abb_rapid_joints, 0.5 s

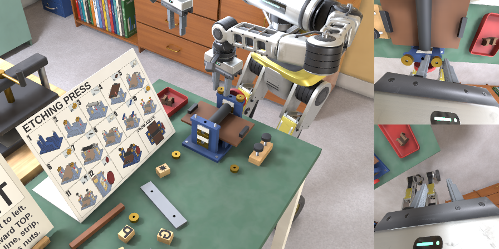R joints 132 66 -115 133 -68 89 -117, 304 -235 1042, 0 0 -100, 0 -100 0, 48. L joints 103 24 -100 113 -81 81 -89, 359 44 969, 0 0 -100, 8 -100 0, 33. Torso joints 407. Base. Camera 1111 743 1761, -48 -55 -68, -75 66 0
T_ROB_R: MoveAbsJ [132.4,65.6,-115.4,133.0,-68.4,88.8,-116.5], vmax, fine, tool0;
T_ROB_R: g_MoveTo 48.4;
T_ROB_L: MoveAbsJ [102.9,24.4,-100.3,112.7,-80.8,81.2,-88.7], vmax, fine, tool0;
T_ROB_L: g_MoveTo 33.1;
Set_torso [406.8];
Set_base [0.0,0.0,0.0];

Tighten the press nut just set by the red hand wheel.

T_ROB_L: MoveAbsJ [106.1,23.8,-103.6,112.7,-78.8,78.1,-20.7], vmax, fine, tool0;
Set_base [0.1,0.0,0.0];
